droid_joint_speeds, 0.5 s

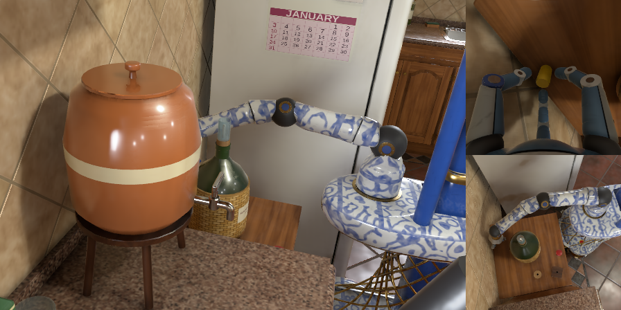R joints 11 79 44 43 -52 58 -95, 752 38 39, 22 0 -98, -43 90 -9, 44, tips 0 -31 147, 26 15 146, -26 15 146. Torso joints 455. Base. Camera 343 1416 959, 13 -88 -47, -98 -18 8

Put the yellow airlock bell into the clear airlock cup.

[0.00, 0.00, 0.00, 0.00, 0.00, 0.00, 0.00, 0.76, 0.000, 0.018, 0.000, -0.013, -0.009, 0.000, 0.012, -0.008, 0.000, 0.000, 0.000, 0.000, 0.000]
